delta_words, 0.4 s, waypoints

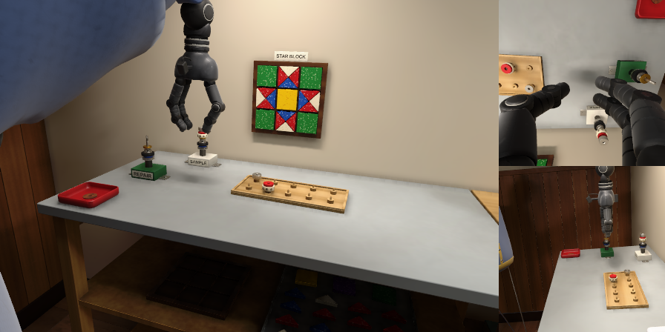R -133 166 853, -3 100 1, -94 -4 35, 38, tips 0 -31 177, 15 29 178, -15 30 178. Camera 331, 1 31 95, 100 -3 0

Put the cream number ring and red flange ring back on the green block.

R right 134 down 38 near 47 tipaway 0 close 1t500500500i500499500m500499500
